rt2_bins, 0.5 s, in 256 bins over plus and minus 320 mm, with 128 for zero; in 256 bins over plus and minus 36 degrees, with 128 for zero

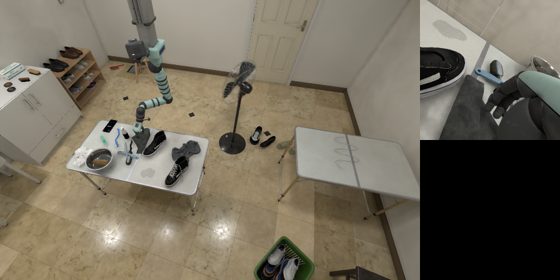R 334 -122 97, 0 0 -100, 99 -15 0, 47, tips 15 16 124, 23 78 125, 5 78 125, -11 40 66, -27 38 59. Base. Camera 1321 748 1563, -59 -12 -80, -22 98 1

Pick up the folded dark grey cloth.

0 128 128 123 128 128 128 131 128 128 128 128 128 128 128 128 128 128 128 128 128 128 128 128 128 128
